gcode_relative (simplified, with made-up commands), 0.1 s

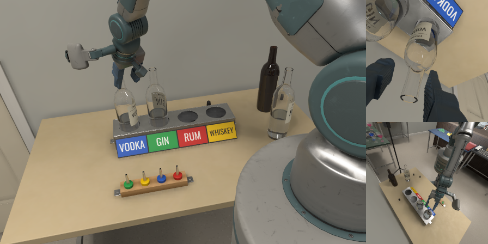R 652 330 266, 44 23 -87, -42 91 2, 47. Base. Camera -203 285 717, 79 -14 -60, -21 -98 -5

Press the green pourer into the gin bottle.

G91 G1 X-18.6 Y0.6 Z-9.1 A-0.3 B1.0 C0.5 S23.5
